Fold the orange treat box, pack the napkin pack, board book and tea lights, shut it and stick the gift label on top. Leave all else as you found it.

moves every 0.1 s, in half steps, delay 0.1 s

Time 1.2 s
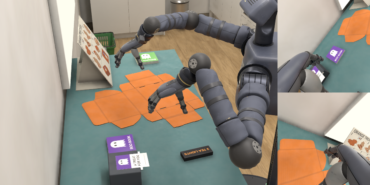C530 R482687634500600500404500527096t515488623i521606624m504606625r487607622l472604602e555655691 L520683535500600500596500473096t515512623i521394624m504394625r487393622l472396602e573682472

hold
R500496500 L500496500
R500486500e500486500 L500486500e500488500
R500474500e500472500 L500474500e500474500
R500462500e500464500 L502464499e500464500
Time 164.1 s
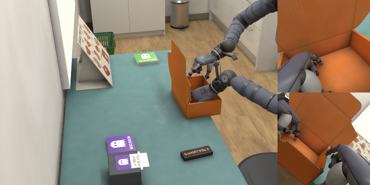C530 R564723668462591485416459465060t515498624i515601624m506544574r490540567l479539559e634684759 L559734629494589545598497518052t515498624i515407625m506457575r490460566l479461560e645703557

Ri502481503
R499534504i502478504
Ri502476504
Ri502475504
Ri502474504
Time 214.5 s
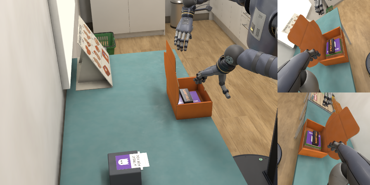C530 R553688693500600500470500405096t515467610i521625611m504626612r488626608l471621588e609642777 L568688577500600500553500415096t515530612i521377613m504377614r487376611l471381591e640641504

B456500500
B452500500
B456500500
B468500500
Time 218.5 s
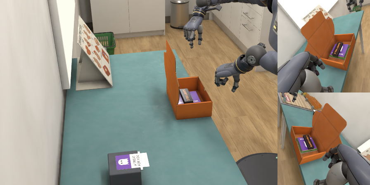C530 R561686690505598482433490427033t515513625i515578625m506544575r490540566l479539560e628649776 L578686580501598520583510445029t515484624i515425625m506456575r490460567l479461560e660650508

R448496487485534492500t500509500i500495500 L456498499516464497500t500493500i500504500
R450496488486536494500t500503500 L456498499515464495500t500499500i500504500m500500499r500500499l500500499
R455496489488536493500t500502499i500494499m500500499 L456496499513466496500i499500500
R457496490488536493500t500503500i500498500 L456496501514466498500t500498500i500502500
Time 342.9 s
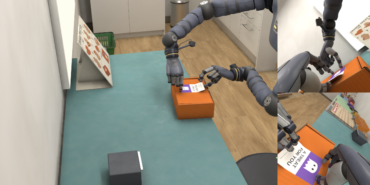C530 R538716635508600500509500400020t516523624i515572625m506544574r490540566l478539559e578653719 L567713639419554478553584508026t515476624i524435625m506435625r490460566l479461560e629704571

Rt498496500i499504500
L496500499t499500500
L496496499
Rt498495501i499505501 L500494500t500499500
L508496500t501496500e513508500
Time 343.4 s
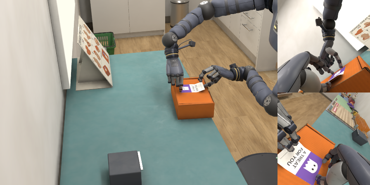C530 R538716635508600501510500400020t515523624i515572625m506544574r490540566l478539559e577653719 L566712639419554478554584508026t514476624i524435625m506435625r490460566l479461560e629704571

Rt498495501 L515500500t501496500e523512501
Rt497494501i498506501 L515502502e523512501
L511500501e517508501
Rt498494501
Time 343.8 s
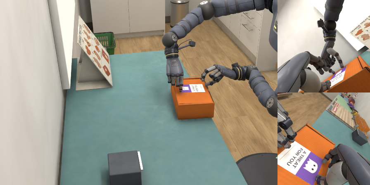C530 R538716635508600501510500400021t515522624i515572625m506544574r490540566l478539559e577653719 L569712639419554478554584508022t515472624i524435625m506435625r490460566l479461560e633706571

Rt498494500
hold
hold
Rt499497500i499505500
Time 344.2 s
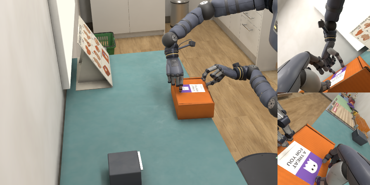C530 R538716635508600501510500400025t514519625i515573626m506544574r490540566l478539559e577653719 L570711639419554478553584508021t515472624i524435625m506435625r490460566l479461560e634707571

Rt500499500
Rt501500500 L496504499
hold
Rt501501500
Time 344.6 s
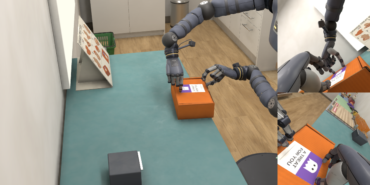C530 R538716635508600501510500400026t513517624i515574625m506544574r490540566l478539559e577653719 L570712639419554478553584508021t515472624i524435625m506435625r490460566l479461560e634707571

Ri499504501
Rt501502500
Rt502502500 L504500499501502498500
Rt502503500 L530498497507514489500
L555502496511526482500
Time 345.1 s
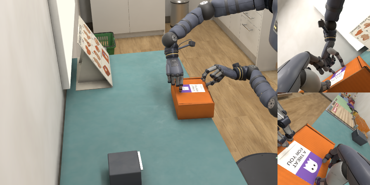C530 R538716636508600500510500400026t514518624i515574626m506544574r490540566l478539559e577653719 L570712640419554479554584508021t515472624i524435625m506435625r490460566l479461560e634707571

Rt502503500i500503500 L550518493510522484500
Ri499503500 L532540495505514490500
Rt502503500i499503500 L510560499503508495500e512498484
Rt501503500i499501500 L496568499e503500497
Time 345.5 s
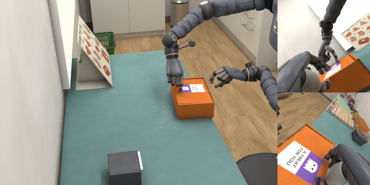C530 R538716636507600500510500400025t515519624i515574625m506544574r490540566l478539559e578653719 L581716639423564494564577504021t515472624i524435625m506435625r490460566l479461560e640706562

Rt501506499i500495499m500500499r500500499 L484552496
R502512501t501510498i501490498m500500497r500500497l501500497 L479530498
R519510507502504499500t501513498i501488498 L483512499
R537506512502508499500m500500497r500500497
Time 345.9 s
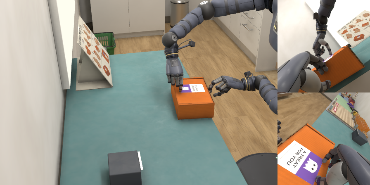C530 R538716635507600501510500400021t514522624i515571625m506544573r490540565l479539558e577653719 L578727639423564496564577503021t515472624i524435625m506436625r490460566l479461560e640706562

R545504509t505506500i500497500m500500497r500500497l501501498
R545504503499502496500t507493502i499509502m500500502r500500502l500500502 Lm501496502
R548506500t512492503i499510502m500500502r500501504l500499502e508494525 Li500499501m501493503
R552506501t517494502m500500502l500499502 Lm501491503
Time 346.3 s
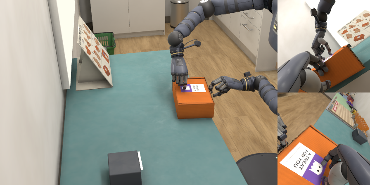C530 R544716637506600501506501400015t498524622i516565624m506544570r490540562l479540556e579653725 L579727639423564496563577504018t515472624i523437624m506441623r490460566l479461560e640707562

R557506503t523499503i499507501m500500502r500500502l500500502 Lm501490504
R546508507t517500501i500502500 Li501498501m501492503
R542506506t510501500i500501500m500500502 Lm501493502
R543506504 Li500500499
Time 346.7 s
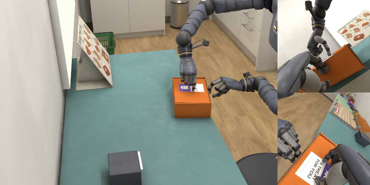C530 R555716638507600501506500400025t517519624i515574625m506544573r491540566l479539559e581651730 L578728639423564496564577503021t515471624i524435626m506436626r490460566l479461560e640706562

R540506502t503501500
R535506504t498501500
R526506504t496501500
R520506502t495501500i500499500 Lm500497500
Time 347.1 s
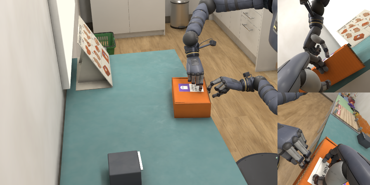C530 R563717638507600500506500400024t522520624i515574625m506544574r491540566l479539560e582651734 L578728639423564496564577503022t515471624i524435625m507433626r490460566l479461560e640706562

R511506503t495501500
Lm499498500
Rt498501500
Rt498500500
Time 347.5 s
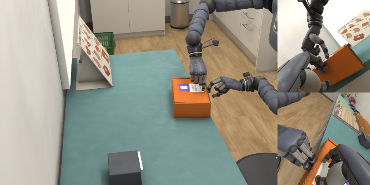C530 R565717638508600501506500400023t515521624i515573625m506544574r491540566l479539560e582651735 L578727639423564496564577503022t515472624i524435625m506433626r490460566l479461560e640706562

R499500504t498495500i500504500 L499502502m500499500
R498472513t498484500i500515500e503480516 L501504523
R496442528t499474499i500526499e507464529 L502508541
R492440555t501475499i500524499e519466549 L493508533m500501500
R489456581t502482498i501516498e531476560 L480504517m500502500
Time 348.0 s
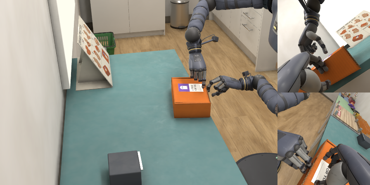C530 R565711641508600501506500400046t513505624i515589626m506544574r491540566l479539560e583647738 L578728644423564496564577504023t515472624i524435625m506433626r490460566l479461560e639708566

R488468590e541484567 L468502504m500502500
R486468590e544484564 L464502498m500501500
R486470590t500499500i500501500e545482559 L465502496
R485468588 L467500495
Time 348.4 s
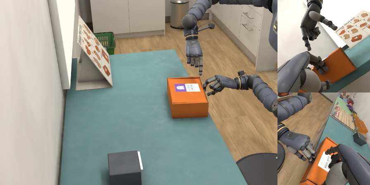C530 R562702660508600501506500400071t515488623i516605624m506544574r491540566l479539560e592642752 L572729646423564496564577503021t515472624i524435625m506436625r490460566l479461560e636707569

R485468588 L476500497
R485468588 L493498496t500505500i500495501m500493501
R487472581 L523484487m500491501
R489476568 L547468475m500491500
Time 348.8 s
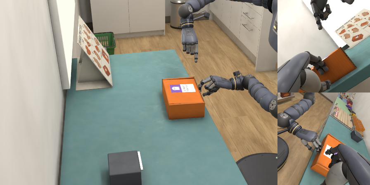C530 R559695680508600500506500400072t515488623i516606624m506544574r491540566l479539560e602639763 L567729645423564496564577503023t515473624i524434625m506435625r490460566l479461560e634706568

R493482546 L540450459i500499500m500498500e513490452
R496488526 L519438444m500501500e501478441
R498496513 L504434436m500502500e497472436
L498436438t500504500i500496500m500497500e500470437
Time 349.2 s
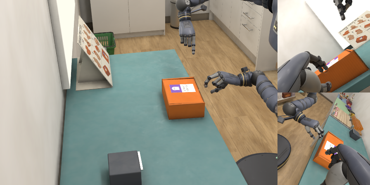C530 R557691691508600500506500400072t515488623i516605624m506544574r491540566l479539560e607638767 L575718637423564496564577503032t515476624i524430626m506429626r490460566l479461560e637704558

L489452443500504494500t500512500i500487500m500488500e497464436
L482468447498508488500t500520500i500480500m500481500
L478476448498510486500t500525500i500476500m500476500
L476476449498512486500t501523499i500477498m500476499
